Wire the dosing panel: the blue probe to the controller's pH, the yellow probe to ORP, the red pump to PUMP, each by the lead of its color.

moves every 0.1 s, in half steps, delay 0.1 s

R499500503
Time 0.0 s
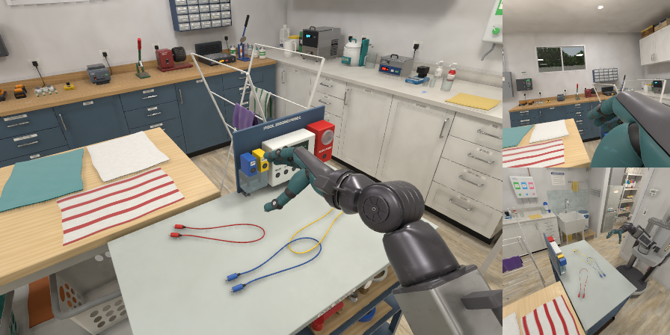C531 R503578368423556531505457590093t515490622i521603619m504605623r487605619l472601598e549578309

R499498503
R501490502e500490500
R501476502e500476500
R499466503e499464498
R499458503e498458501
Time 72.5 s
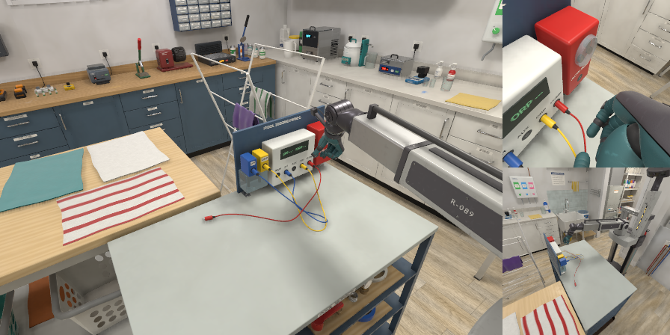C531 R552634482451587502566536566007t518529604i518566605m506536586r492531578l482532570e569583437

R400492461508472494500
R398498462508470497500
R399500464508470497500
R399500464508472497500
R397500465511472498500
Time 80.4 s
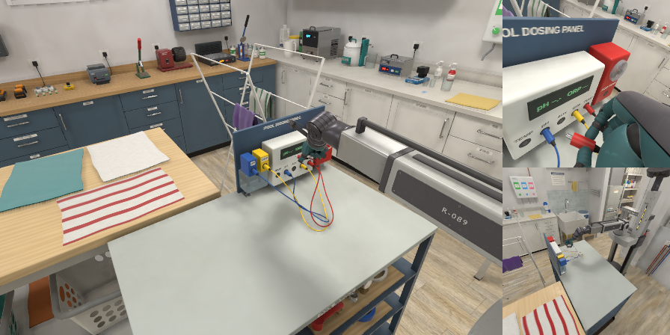C531 R541631477464592514554508584000t518536604i519558603m507533570r492529563l483531556e559586422

R593502561500522500500
R592504559497522499500
R589512561497524499500
R584522565499524498500
R574540564500522500500t504522484i505480484
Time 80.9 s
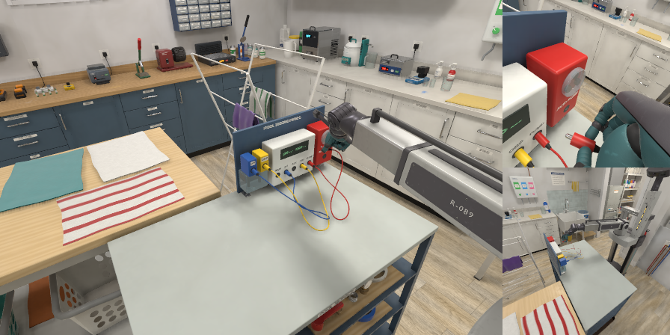C531 R567633493468592520571510570000t518536604i519558603m507533570r492529563l483531556e574586437

R560560561500522500500
R537574552499520498500
R513584542499514498500
R498580530
R492564520
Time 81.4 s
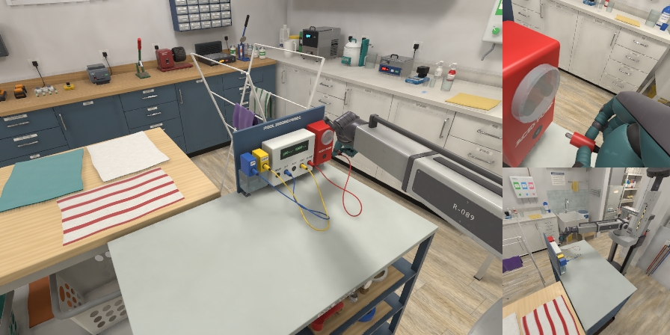C531 R580649508472593524582510556000t519536604i519558603m507533570r492529563l483531556e580600453

R492540510
R496516505
Rt502518488i504483488r500500499
Rt501513491i503487491m500499499r500500498l501500499
R500500500t501510494i502490494
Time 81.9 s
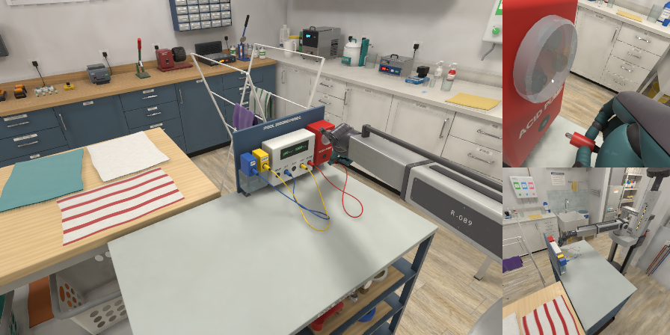C531 R579659511472593525582510556000t519536604i519558604m507533570r492529564l483531556e579608456

Rr500500499l501500500
Rl500500501
hold
hold
R492500510m500501501l501500502
R484498520
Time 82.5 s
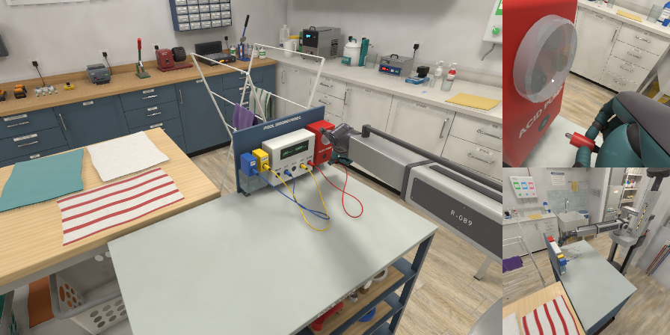C531 R579659511472593525582510556000t519535604i519559604m507532569r492529563l483531555e578608456

R484498523
R487500520
R489500517
R492500513
R493500512
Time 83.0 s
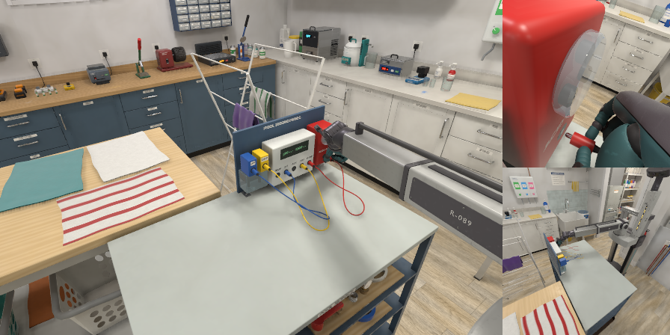C531 R575659516472593525582510556000t519535604i519559604m507532570r492529563l483531556e575608461

R493500512
R496500508
Rt501512493i503487492
Rt502515491i504485490
Rt502517489i504483488
R496502505t503520486i505481485
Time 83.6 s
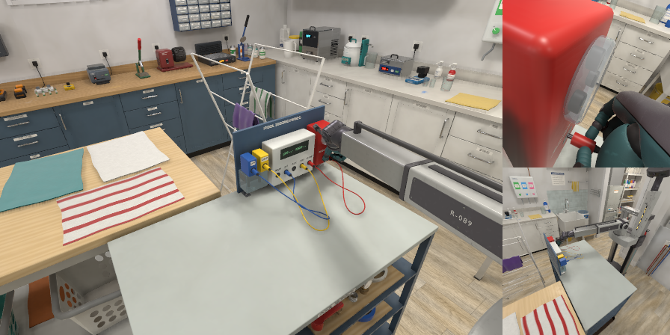C531 R575659518472593525582510556000t518536604i519559604m507532570r492529563l483531556e574608463

R493502507t503522484i505479483
R490502507t503522485
R488502511i505480484
R486502512
R486502514
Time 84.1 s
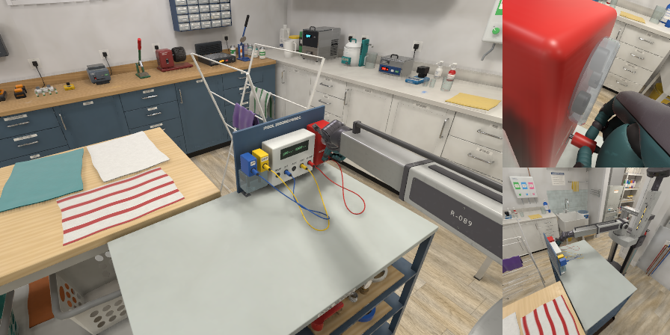C531 R574659518472593525583510555000t517536604i519558603m507532570r492529563l483531556e573608464

R486504514
R489504509
R496502501
R501502497
R502500496
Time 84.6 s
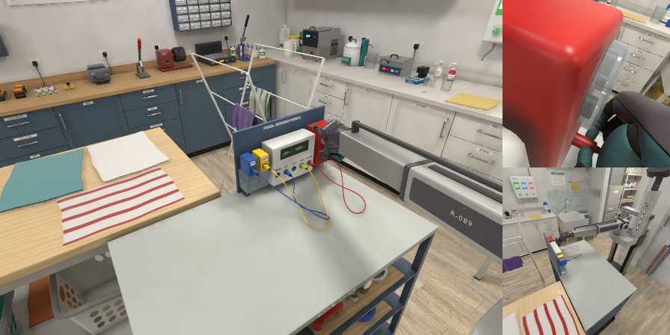C531 R574659519472593525583510555000t517536604i519558603m507533570r492529563l483531556e573608464

R502500496
R502500496500500500500
hold
R501500497
Rt501518489i503484489
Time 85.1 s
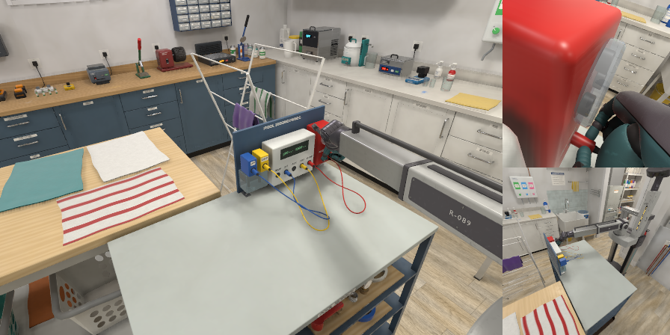C531 R574659519472593525582510556000t518536604i519558603m507533570r492529563l483531556e573608464

Rt500506497i501494497r500500499l500500501
R500500500t500499500i499500500r499500500l499500500
Ri499500500r499500500l501500500
R499500503t500499499i500500499r501500500l501500500
Rt500499499i500500499r501500500l501500500
Rt501497501i500502500
